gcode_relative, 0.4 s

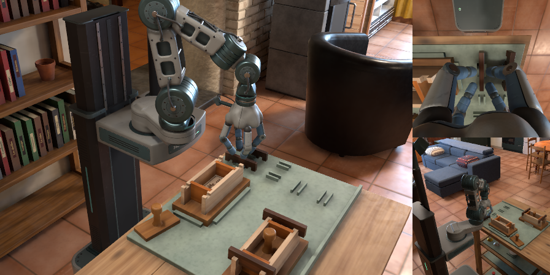R 393 31 74, 0 -1 -100, 71 71 -1, 33, tips 0 -26 157, 27 0 157, 0 26 157, -26 0 157. Base. Camera 951 -983 803, -48 71 -51, 82 57 2

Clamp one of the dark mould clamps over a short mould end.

G91 G1 X0.1 Y0.2 Z-5.1 A0.0 B0.0 C0.0 S33.6
